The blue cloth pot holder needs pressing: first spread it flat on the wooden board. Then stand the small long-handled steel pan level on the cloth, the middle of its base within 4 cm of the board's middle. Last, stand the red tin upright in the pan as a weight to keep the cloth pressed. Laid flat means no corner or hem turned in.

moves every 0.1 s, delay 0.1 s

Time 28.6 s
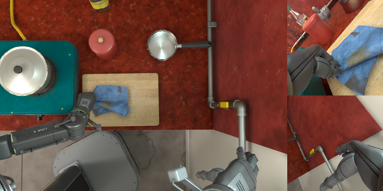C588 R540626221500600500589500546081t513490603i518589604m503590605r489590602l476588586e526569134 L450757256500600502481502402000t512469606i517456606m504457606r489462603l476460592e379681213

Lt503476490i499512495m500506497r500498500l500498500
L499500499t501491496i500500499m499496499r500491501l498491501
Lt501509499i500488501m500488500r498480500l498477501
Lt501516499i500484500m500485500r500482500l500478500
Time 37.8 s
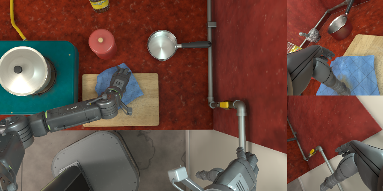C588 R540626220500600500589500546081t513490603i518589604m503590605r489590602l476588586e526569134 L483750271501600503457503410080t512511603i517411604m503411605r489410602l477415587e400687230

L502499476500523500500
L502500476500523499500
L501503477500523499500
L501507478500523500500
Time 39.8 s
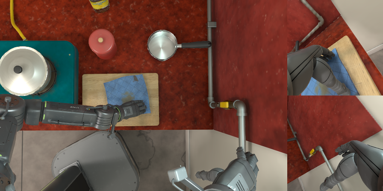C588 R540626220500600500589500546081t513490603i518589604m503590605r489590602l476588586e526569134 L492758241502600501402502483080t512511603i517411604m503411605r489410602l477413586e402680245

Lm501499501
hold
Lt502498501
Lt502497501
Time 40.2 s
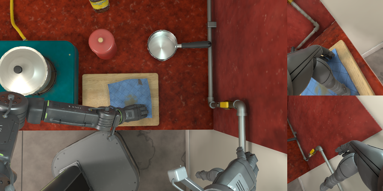C588 R540626220500600500589500546081t513490603i518589604m503590605r489590602l476588586e526569134 L492758239503600501401503486080t513511603i517411604m504410606r489410602l477413586e403680246

hold
Lt502496501
Lt501496501
Lt501496501
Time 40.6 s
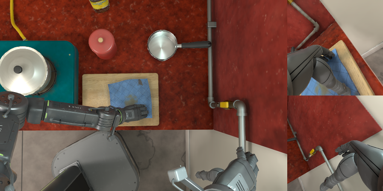C588 R540626220500600500589500546081t513490603i518589604m503590605r489590602l476588586e526569134 L492758239503600501401503486080t514510603i517411604m504410606r489410602l477413586e403679246

Lt501496501m500501499
hold
Lt500498500
hold
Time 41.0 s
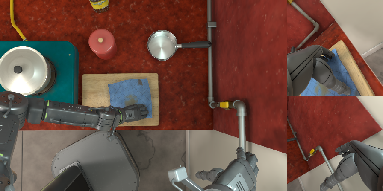C588 R540626220500600500589500546081t513490603i518589604m503590605r489590602l476588586e526569134 L492758239503600501401503486080t514509603i517411604m504410605r489410602l477413586e403679246

hold
hold
hold
Lt499498500
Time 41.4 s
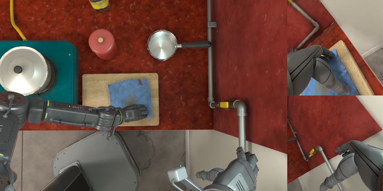C588 R540626220500600500589500546081t513490603i518589604m503590605r489590602l476588586e526569134 L492758239503600501401503486080t514508603i517411604m504410605r489410602l477413586e403679246

hold
hold
Lm499500501
hold
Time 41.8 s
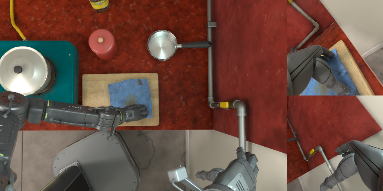C588 R540626220500600500589500546081t513490603i518589604m503590605r489590602l476588586e526569134 L492758239503600501401503486080t513508603i517411604m504410605r489410602l477413586e403679246

hold
hold
hold
hold
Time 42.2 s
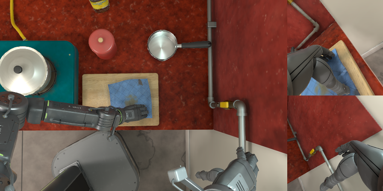C588 R540626220500600500589500546081t513490603i518589604m503590605r489590602l476588586e526569134 L492758239503600501401503486080t513508603i517411604m503410606r489410602l477413586e403679246

hold
hold
Lm500501500
hold
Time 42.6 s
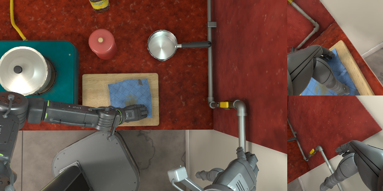C588 R540626220500600500589500546081t513490603i518589604m503590605r489590602l476588586e526569134 L492758239503600501401503486080t513508603i517411604m503410606r489410602l477413586e403679246

hold
hold
hold
hold
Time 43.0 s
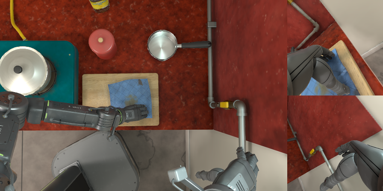C588 R540626220500600500589500546081t513490603i518589604m503590605r489590602l476588586e526569134 L492758239503600501401503486080t513508603i517411604m503410605r489410602l477413586e403679246

Lm501500499
hold
Lt499499500
hold
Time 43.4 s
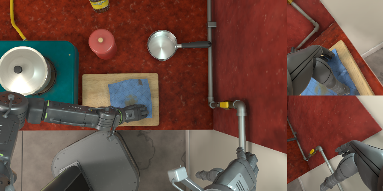C588 R540626220500600500589500546081t513490603i518589604m503590605r489590602l476588586e526569134 L492758239503600501401503486080t513508603i517411604m504410605r489410602l477413586e403680246

L500500500500500500500
Lm500501501
hold
hold
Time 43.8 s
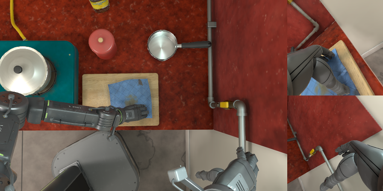C588 R540626220500600500589500546081t513490603i518589604m503590605r489590602l476588586e526569134 L492758239502600500401502486080t513507603i517411604m504411605r489410602l477413586e403679246

hold
L500493499t499493503i500505501m500503500r500502500l500502501
L500484500500499500500t500485502i500512501m500508500r500507500l500506503
L501471505501495498500t500484501i500515501m500512500r500511500l500510505
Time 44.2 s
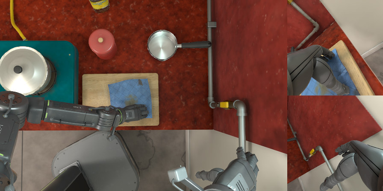C588 R540626221500600500589500546081t513490603i518589604m503590605r489590602l476588586e526569134 L493756239503600500401503486073t512502605i517417605m504414605r489413603l477417588e402679247

L504462512502491497500t500490499i500513500m500512500r500511500l500511503
L509462524504485495500t500492499i500512500m499512500r500511500l500512502
L514467536504481494500t500496500i500507500m499512500r500511500l500506500
L517476546505479493500t500495500i500505500m500511500r500511500l500505500
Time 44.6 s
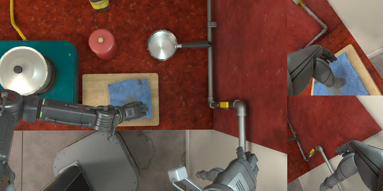C588 R540626220500600500589500546081t513490603i518589604m503590605r489590602l476588586e526569134 L495746245506600503403507475047t513490604i517431605m503428605r489426603l477430592e399678247

L519483552505478492500t500496500i500504500m500505500r500504500l500503500e510509493
L520489555506478492500i500502500m501500500r500505500l500503500e516512491
L521491555506478492500t501488498i500507499m500502499e521514489
L521492555506478492500t500499500i500501500m500501500e526515488
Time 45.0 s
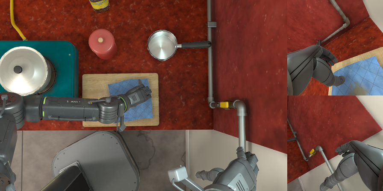C588 R540626221500600500589500546081t513490603i518589604m503590605r489590602l476588586e526569134 L502740265513598512415518450035t513483604i517437605m504435605r489435603l477434592e404681244

L521493555506477492500t500493499i500505500m500504500
L521495556506477492500t499505501i500498501m500501501
L521498555505478493500t500504501
L520501552505479493500m500499500
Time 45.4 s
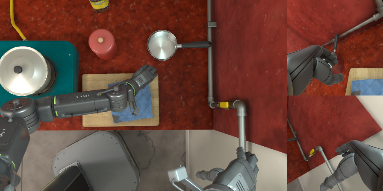C588 R540626220500600500589500546081t513490603i518589604m503590605r489590602l476588586e526569134 L509738284518596522432528432032t512482604i517438606m504437606r489436603l477434592e414686240

L519503546505481494500
L515503536504485495500t500501500
L511503525503489496500
L506502514
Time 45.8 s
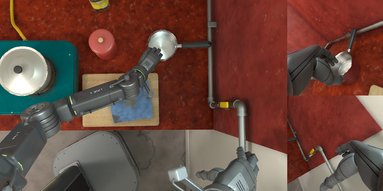C588 R540626221500600500589500546081t513490603i518589604m503590605r489590602l476588586e526568134 L515740298519594529448534422035t513485605i517437606m504436605r489436603l477434592e427688238

hold
L501499501501498500500
L500499499501499500500
L500499499
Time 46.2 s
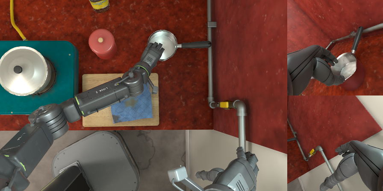C588 R540626221500600500589500546081t513490603i518589604m503590605r489590602l476588586e526568134 L516740300519593530451536421035t513485605i517437606m504436605r489436603l477434592e429688237

hold
hold
L499505499
L499512499
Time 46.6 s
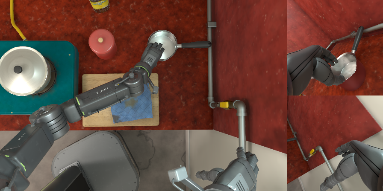C588 R540626221500600500589500546081t513490603i518589604m503590605r489590602l476588586e526568134 L516740300519593531451536421035t513485605i517437606m504436605r489436603l477434592e430688237

L499519499
L499523499
L499525499
L500525499
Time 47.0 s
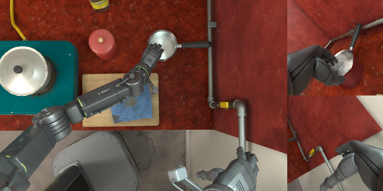C588 R540626221500600500589500546081t513490603i518589604m503590605r489590602l476588586e526568134 L515748300519593531451536421035t513485605i517437606m504436605r489436603l477434592e433688235

L500523499
L500519498
L499512498
L499506498
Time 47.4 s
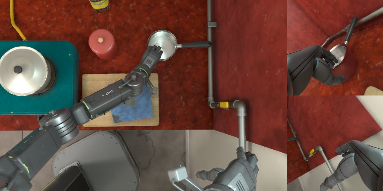C588 R540626221500600500589500546081t513490603i518589604m503590605r489590602l476588586e526568134 L516754300519593531451536421035t513485605i517437606m504436605r489436603l477434592e438688233

hold
hold
hold
hold
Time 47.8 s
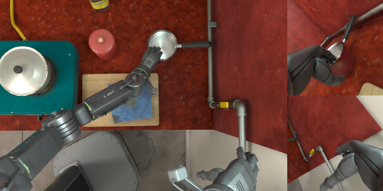C588 R540626220500600500589500546081t513490603i518589604m503590605r489590602l476588586e526568134 L515756300519593531451536421035t513485605i517437606m504436605r489436603l477434592e438688233

hold
L500498498
hold
hold
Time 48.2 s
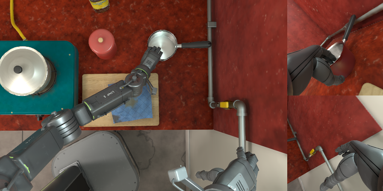C588 R540626221500600500589500546081t513490603i518589604m503590605r489590602l476588586e526568134 L515755300519593531451536421035t513485605i517437606m504436605r489436603l477434592e438688233

L499498499
hold
hold
hold
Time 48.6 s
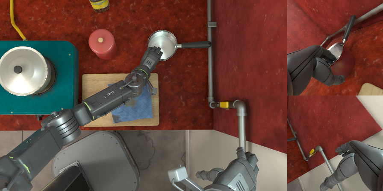C588 R540626221500600500589500546081t513490603i518589604m503590605r489590602l476588586e526568134 L515755300519593531451536421035t513485605i517437606m504436605r489436603l477434592e438688233

Lt500495500i500507500m500505500r500506500l500505500
hold
Lt500495500i500507500m500505500r500506500l500505500
Lt500495500i500507500m500505500r500506500l500505500
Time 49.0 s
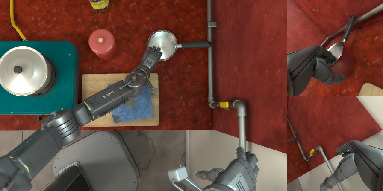C588 R540626221500600500589500546081t513490603i518589604m503590605r489590602l476588586e526568134 L515755300519593531451536421025t513480605i517444606m504441605r489442603l477439592e438688233

Lt500495500i500507500m500505500r500506500l500505500
Lt500495500i500507500m500505500r500506499l501500500
Lt500495500i500507500m500505500r500506499l500499500
Lt500495500i500507500m500505500r500506500
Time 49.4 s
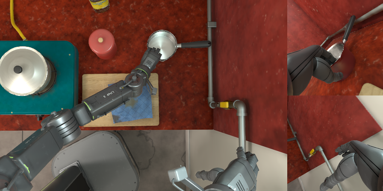C588 R540626221500600500589500546081t513490603i518589604m503590605r489590602l476588586e526568134 L515755300519593531451536421013t513475605i517452606m504447605r489449602l477441592e438688233

Lt500495500i500507499m500505500
Lt500495500i500504499m500505500
Lt500495500m500505500r500499500
Lt500499500m500506500
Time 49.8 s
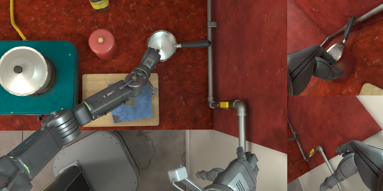C588 R540626221500600500589500546081t513490603i518589604m503590605r489590602l476588586e526568134 L515755300519593531451536421004t513470605i517455606m504453606r489453603l477440592e438688233

Lt500497499i500503499m500501500r500501499
Lt501487495i500510496m500502498l500501500
Lt502476490i499515494m500504497r500503499
Lt503470485i498518492m500506496r501504499l500502500
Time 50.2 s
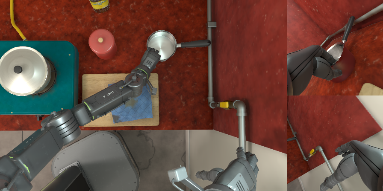C588 R540626221500600500589500546081t513490603i518589604m503590605r489590602l476588586e526568134 L515755300519593531451536421000t513469605i518456606m504456605r489453602l477441592e438688233

hold
Li497519491l500502500
Lr500504498
Lt503473486l500502500
